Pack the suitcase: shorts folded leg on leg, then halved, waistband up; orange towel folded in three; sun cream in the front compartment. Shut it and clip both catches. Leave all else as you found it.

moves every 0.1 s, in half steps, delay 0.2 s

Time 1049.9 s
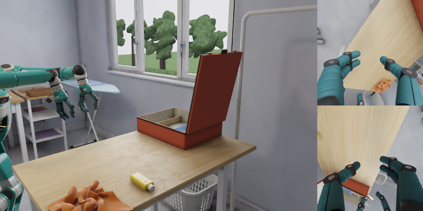C515 R374606592534594495420531552045t500468645i512530647m488530646e307550538 L393606624526595483594471482045t500532645i512470646m488469646e329562689

B491470521
B490468522
B490466524
B489465525
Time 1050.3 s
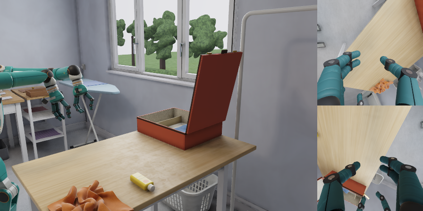C515 R369606589534594498417531546045t500468645i512530647m488530646e306550531 L386606622527595485595471489045t500532645i512470646m488469646e318562682

B489464525
B489463526
B489462527
B488461527
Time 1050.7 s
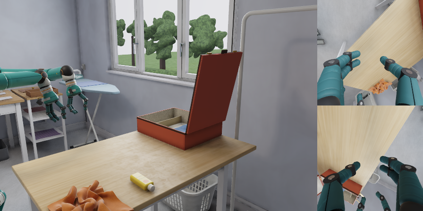C515 R363606585534594500414531540045t500468645i512530647m488530646e305550522 L378606620528595487596471496045t500532645i512470646m488469646e305562674

B488461527
B488461528
B488460528
B488460528
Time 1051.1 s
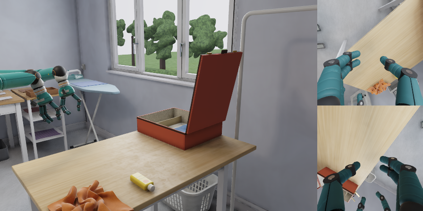C515 R358606580534594503411531533045t500468645i512530647m488530646e305550512 L370606616529595489596471503045t500532645i512470646m488469646e292562664

B488460528
B489461527
B489462527
B489463526
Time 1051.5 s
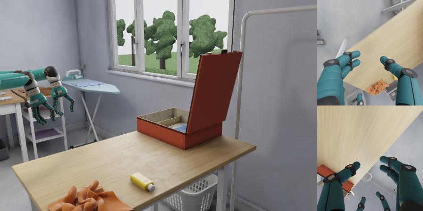C515 R352606574533594506408531525045t500468645i512530647m488530646e305550502 L361605610530595492595471512045t500532645i512470646m488469646e280562652

B489463526
B489464525
B489465524
B490467523
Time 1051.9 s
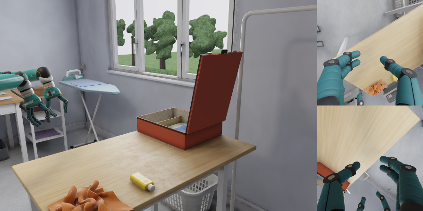C515 R348606568533594509406531517045t500468645i512530647m488530646e307550493 L354606605531595495594471520045t500532645i512470646m488469646e270562640

B490469522
B491471521
B492473519
B492474518
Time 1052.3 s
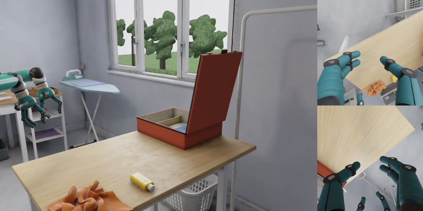C515 R344606563532594511406531511045t500468645i512530647m488530646e309550485 L348606601531595497592471526045t500532645i512470646m488469646e261562630

B492476517
B493479515
B494481513
B495483512
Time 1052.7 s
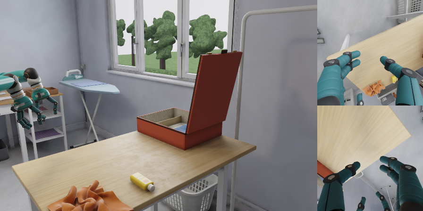C515 R342606559532594512405531507045t500468645i512530647m488530646e310550480 L344605597531595498591471530045t500532645i512470646m488469646e256562621

B496486510
B497489508
B497492506
B498494504
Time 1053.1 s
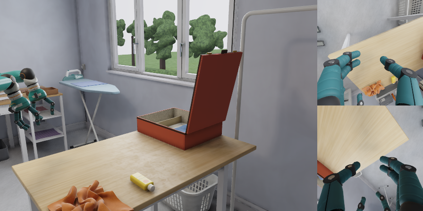C515 R341606557531594513405531503045t500468645i512530647m488530646e312550476 L342606595531595499590471533045t500532645i512470646m488469646e253562616

B499496503
hold
B500498501
B501496501
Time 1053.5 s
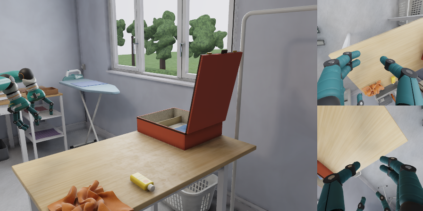C515 R341606557531594514405531503045t500468645i512530647m488530646e312550475 L341606594531595500589471534045t500532645i512470646m488469646e252562614

B503493502
B504491503
B505488504
B506485505
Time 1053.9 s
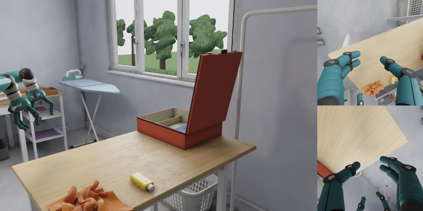C515 R342606555531594514405531502045t500468645i512530647m488530646e314550474 L342605593531595500589471534045t500532645i512470646m488469646e253562613

B507483506
B507481506
B508479507
B509477508
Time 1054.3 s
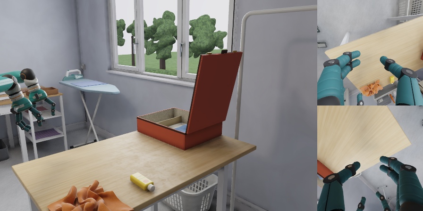C515 R348606551531594514405531500045t500468645i512530647m488530646e320550470 L347606589531595500589471536045t500532645i512470646m488469646e256562608

B510475509
B511473509
B512471509
B512470510
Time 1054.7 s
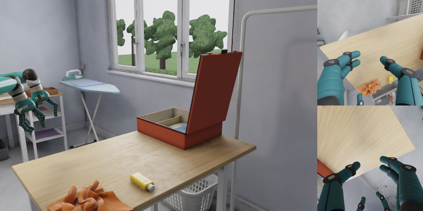C515 R354606547530594515405531498045t500468645i512530647m488530646e329550464 L352606585531595501588471538045t500532645i512470646m488469646e262562600

B513468511
B514467512
B514466512
B514464512
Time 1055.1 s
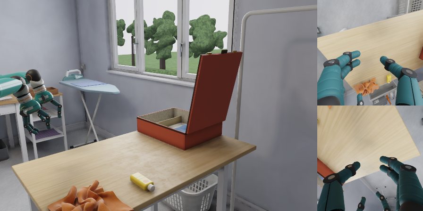C515 R363606541530594516405531495045t500468645i512530647m488530646e341550458 L360605579531595502586471541045t500532645i512470646m488469646e269562591

B515463512
B515462513
B516462513
B516461513
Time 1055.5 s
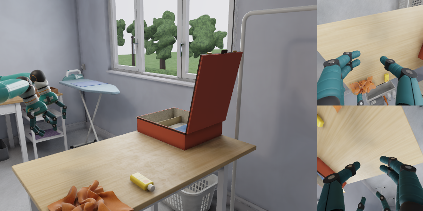C515 R375606533529594517405531491045t500468645i512530647m488530646e354550450 L370606571531595503585471545045t500532645i512470646m488469646e278562581

B516461513
B516461513
B516461513
B516460514
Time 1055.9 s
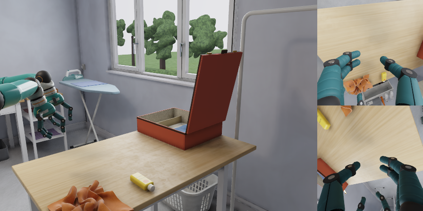C515 R385606528528594518406531488045t500468645i512530647m488530646e370550443 L379606565531595504583471548045t500532645i512470646m488469646e288562570

B516461514
B516462513
B516462513
B515462513
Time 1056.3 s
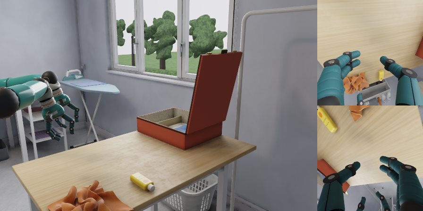C515 R397606522528594520406531484045t500468645i512530647m488530646e385550436 L389606559530595506581471551045t500532645i512470646m488469646e298562560

B514464512
B514465511
B514466511
B513467511
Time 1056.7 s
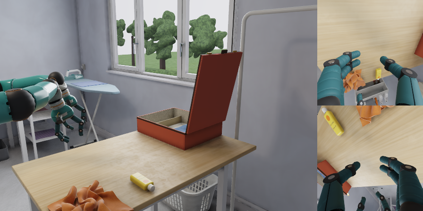C515 R409606516527594521407531480045t500468645i512530647m488530646e400550430 L400605552530595507579471555045t500532645i512470646m488469646e308562551

B513469511
B512471510
B511472510
B511473509
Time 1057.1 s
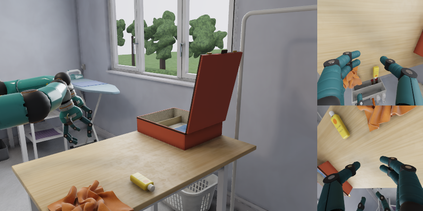C515 R419606512526594522408531477045t500468645i512530647m488530646e412550426 L409606548530595508577471557045t500532645i512470646m488469646e317562544

B510476508
B509478507
B508480507
B507482506
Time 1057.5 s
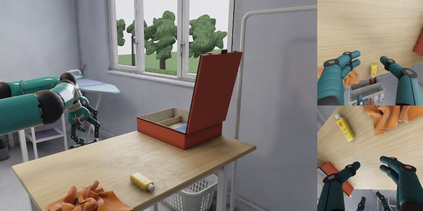C515 R426606509525594522408531475045t500468645i512530647m488530646e422550423 L415606545530595509576471559045t500532645i512470646m488469646e324562538

B506485505
B505487505
B504489504
B503492503
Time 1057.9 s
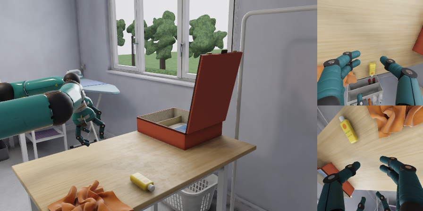C515 R431606507525594523409531473045t500468645i512530647m488530646e429550421 L420606543530595509574471560045t500532645i512470646m488469646e328562534

B503494502
hold
hold
hold
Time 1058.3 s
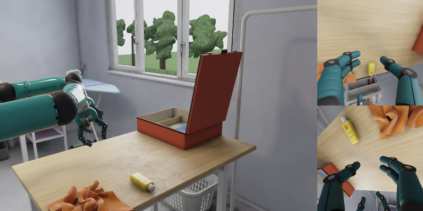C515 R433606507525594523409531473045t500468645i512530647m488530646e431550420 L421606543529595509574471561045t500532645i512470646m488469646e330562533

hold
hold
hold
R500508500 L500508500
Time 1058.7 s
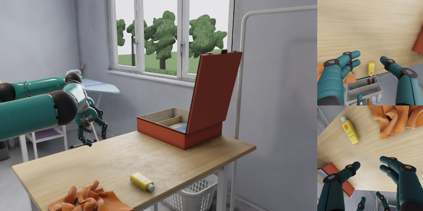C515 R433606507525594523409531473045t500468645i512530647m488530646e431550420 L421606543530595509574471561045t500532645i512470646m488469646e330562533

R500528500498500503500e513526505 L500530500498500503500e503520511
R500550500e531552511 L500552500e506542526
R501564498496500502500e541570512 L500568500498500503500e504558537
R503550502e538566510 L503550502e500554537
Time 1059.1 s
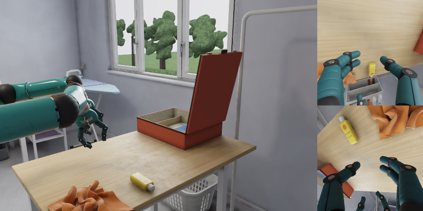C515 R433615506523595521408528472045t500468645i512530647m488530646e434556421 L421616542527596508575474561045t500532645i512470646m488469646e331567535

R499538502e532560509 L500536500e501550531
R498532499e528558507 L498532499e501550526
R500526500501500498500e524554507 L500526500e501546522
R502526501501500498500e519554506 L502524501501500498500e502546520
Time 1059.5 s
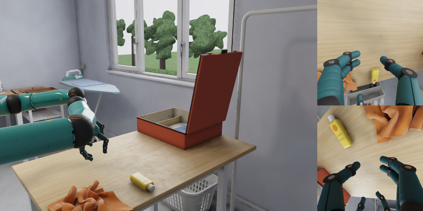C515 R433624506523595521408528472045t500468645i512530647m488530646e442571423 L421625542528596508575473561045t500532645i512470646m488469646e331579543

R499524502502500497500e517554507 L502524501e502546517
R500516500e515550506 L500516500501500498500e503542515
R500502500501500498500e509530505 L501500498e502522508
R500496500501500498500e502510501 L501494498501500498500
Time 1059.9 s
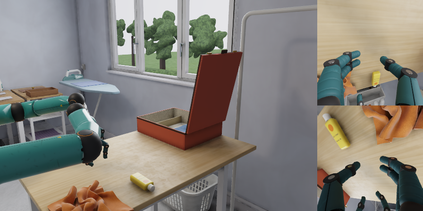C515 R433629506525594522409530472045t500468645i512530647m488530646e446583425 L421629543529595509574472561045t500532645i512470646m488469646e332589546

hold
R500506500
hold
Lt500499500i500501500m500501500
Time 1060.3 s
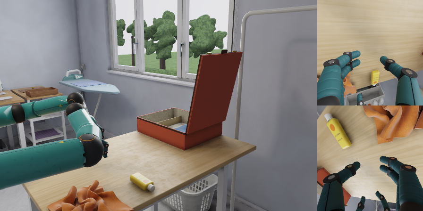C515 R433628507525594523409531473045t500468645i512530647m488530646e446584425 L421628542530595509574471560045t500532645i512470646m488469646e332589547

R505504491499498502500 L502504492499500502500t500497500i500503500m500503500
R515508478495494504500 L506506481497500505500t500500501i500501500m500501500
R530512464492488507500 L514510464497500510500t500495500i500504500m500504500
R539514453490484510500 L522512450495502513500t500486497i500511498m500511498
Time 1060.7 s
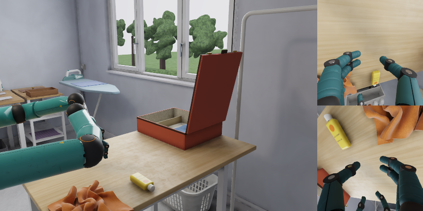C515 R434629505524595522409529470045t500468645i512530647m488530646e447584423 L422628541528596508575473561042t500531645i512471646m488471646e333589546

R543516446489484512500 L523512444495502513500t500497499i500501500m500501500
R542516446487482511500 L523514444497500514500t500503501i500497501
R542518446487482511500 L523514444496500516500
R544516447487482511500 L522514446494502515500t500504501
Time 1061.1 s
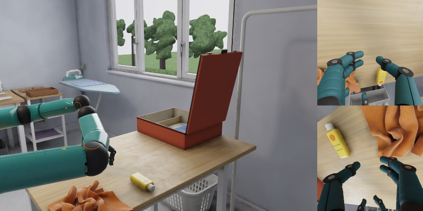C515 R444632492513598515413518455045t500468645i512530647m488530646e452585413 L427631528517598505578484561036t500527645i512474647m488474646e344589541

R545518445487482511500 L522514446495502513500i500499500
R543516446487482511500 L523514444495502513500
R543518446487484511500 L521514443495502513500
R542516446488484509500 L521514443494500515500
